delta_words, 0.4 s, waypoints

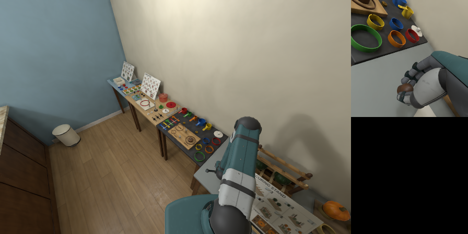R 322 939 392, 1 100 0, 44 0 90, 17, tips 16 30 125, 24 60 125, 6 63 126. Base. Camera 1033, 0 68 73, 100 0 0

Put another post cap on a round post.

R right 113 up 90 away 46 tipaway 1 cw 9 tipright 1 close 15t501513497i499497499m500492497 B500500500
